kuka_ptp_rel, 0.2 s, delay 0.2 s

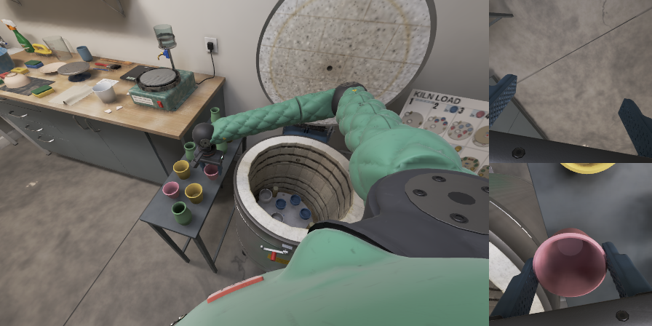R joints 69 48 -93 115 -112 79 -64, 642 -169 598, 0 0 -100, 72 69 0, 67. L joints 150 87 -129 103 97 -109 16, 593 694 1052, 0 0 -100, 0 100 0, 110. Torso joints 802. Base. Head -30 50. Camera 129 -33 1266, 55 -32 -77, -50 -87 1

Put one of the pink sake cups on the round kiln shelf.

R: PTP_REL {A1 0.19, A2 5.23, A3 -0.59, A4 2.51, A5 0.12, A6 -1.15, A7 -2.51}
R: GRIP(61.1)
L: PTP_REL {A1 -0.05, A2 -0.12, A3 -0.02, A4 -0.22, A5 0.06, A6 0.04, A7 -0.13}
SET_torso({t1 -1.2})
SET_base({forward 0.0, left 0.1, turn_left 0.05})
